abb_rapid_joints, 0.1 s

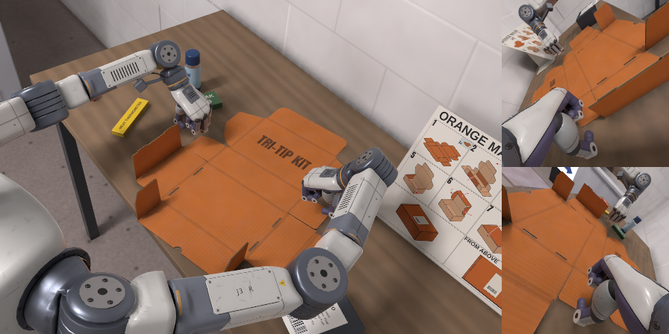R joints 70 38 -65 48 108 -82 -82, 647 -295 850, 0 1 -100, 7 100 1, 12, tips 16 16 107, 21 42 63, 6 43 74, -10 40 66, -22 39 60. L joints 70 12 -54 38 89 -83 -77, 675 87 850, 0 0 -100, 7 100 0, 11, tips 16 -16 107, 21 -42 64, 6 -43 75, -10 -40 66, -22 -39 59. Torso joints 645. Base. Camera -109 -531 1798, 60 33 -73, 54 -84 7
T_ROB_R: MoveAbsJ [70.3,38.1,-65.3,48.0,107.5,-82.3,-82.2], vmax, fine, tool0;
T_ROB_R: g_MoveTo 11.7;
T_ROB_R: Set_thumb [16.0,16.0,107.0];
T_ROB_R: Set_index [20.6,41.8,63.4];
T_ROB_R: Set_middle [6.1,43.5,74.1];
T_ROB_R: Set_ring [-9.9,40.2,65.9];
T_ROB_R: Set_little [-21.7,39.1,59.9];
T_ROB_L: MoveAbsJ [70.1,11.8,-53.7,38.0,88.9,-83.3,-76.6], vmax, fine, tool0;
T_ROB_L: g_MoveTo 11.5;
T_ROB_L: Set_thumb [15.9,-16.5,106.9];
T_ROB_L: Set_index [20.9,-42.4,63.8];
T_ROB_L: Set_middle [6.2,-43.4,74.6];
T_ROB_L: Set_ring [-9.9,-40.4,65.9];
T_ROB_L: Set_little [-21.6,-39.3,59.5];
Set_torso [645.1];
Set_base [0.0,0.0,0.0];

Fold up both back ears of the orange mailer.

T_ROB_R: MoveAbsJ [70.0,38.5,-65.4,48.3,107.4,-82.0,-82.2], vmax, fine, tool0;
T_ROB_R: Set_thumb [15.9,15.7,107.2];
T_ROB_R: Set_index [20.9,41.5,63.7];
T_ROB_R: Set_middle [5.9,43.4,73.5];
T_ROB_R: Set_ring [-10.0,40.3,65.3];
T_ROB_R: Set_little [-20.7,39.1,59.3];
T_ROB_L: MoveAbsJ [69.9,11.5,-53.8,38.0,88.8,-82.9,-76.5], vmax, fine, tool0;
T_ROB_L: g_MoveTo 11.7;
T_ROB_L: Set_thumb [15.5,-16.4,106.9];
T_ROB_L: Set_index [20.9,-41.6,63.8];
T_ROB_L: Set_middle [6.2,-43.4,74.1];
T_ROB_L: Set_ring [-10.3,-40.3,66.2];
T_ROB_L: Set_little [-20.9,-39.3,59.8];
